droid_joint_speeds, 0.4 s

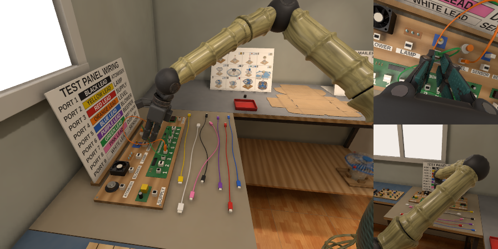R joints 133 38 37 100 -75 -49 46, 843 -263 53, 35 2 -94, 5 -100 -1, 15. Torso joints 457. Camera 600 305 462, 15 -85 -51, -98 -17 0

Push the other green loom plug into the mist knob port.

[0.04, 0.02, -0.06, 0.10, -0.06, 0.05, 0.08, 1.00, 0.000]
